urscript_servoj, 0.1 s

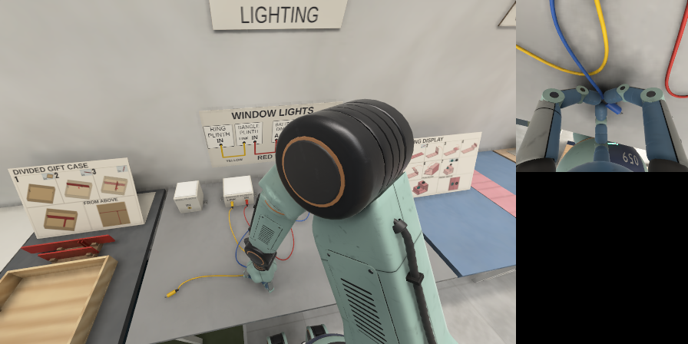R joints -28 24 140 -22 10 146, 249 152 5, -1 0 -100, -11 -99 0, 7, tips 0 -10 131, 11 5 132, -11 5 132. Torso joints 270. Base. Head -9 43. Camera 55 197 704, 72 -12 -68, -16 -99 0
servoj([-0.4951, 0.4267, 2.4414, -0.3788, 0.1669, 2.5456])
rq_move(243)
set_thumb([0.000, -0.010, 0.131])
set_index([0.011, 0.005, 0.132])
set_middle([-0.011, 0.005, 0.132])
set_torso([0.270])
set_base([0.000, 0.000, 0.0000])
set_head([-0.1626, 0.7494])

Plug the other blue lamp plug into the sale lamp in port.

servoj([-0.4939, 0.4418, 2.4398, -0.4179, 0.1513, 2.5842])
rq_move(255)
set_index([0.007, 0.004, 0.130])
set_middle([-0.006, 0.003, 0.130])
set_base([0.000, 0.000, 0.0001])
set_head([-0.1642, 0.7484])
